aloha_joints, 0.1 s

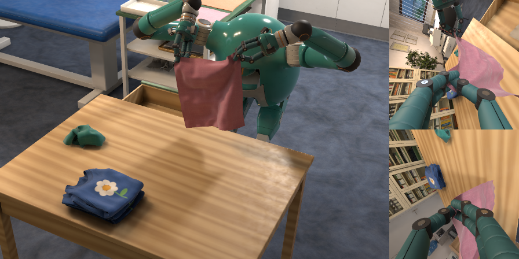R joints 131 59 -44 105 -110 102 79, 592 -95 1080, 72 14 -68, -69 24 -68, 0, tips 0 -5 146, 12 2 147, -12 5 148. L joints 136 83 -62 86 -48 63 172, 600 140 1148, 38 -81 -45, -43 28 -86, 0, tips 0 1 144, 12 1 145, -12 -5 148. Torso joints 273. Base. Camera 2229 759 1978, -76 -36 -55, -44 90 2
[2.368, 1.450, -1.074, 1.493, -0.842, 1.097, 3.005, 0.00, 0.000, 0.001, 0.144, 0.012, 0.001, 0.145, -0.012, -0.005, 0.148, 2.279, 1.035, -0.760, 1.840, -1.916, 1.787, 1.381, 0.00, 0.000, -0.005, 0.146, 0.012, 0.002, 0.147, -0.012, 0.005, 0.148, 0.273, 0.000, 0.000, 0.000]

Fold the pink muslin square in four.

[2.437, 1.493, -1.238, 1.491, -0.673, 1.050, 2.997, 0.00, 0.000, -0.013, 0.136, 0.012, 0.011, 0.140, -0.012, 0.011, 0.139, 2.353, 1.022, -0.824, 1.793, -1.894, 1.811, 1.321, 0.00, 0.000, 0.013, 0.137, 0.012, -0.009, 0.141, -0.012, -0.011, 0.141, 0.272, 0.000, 0.000, 0.000]
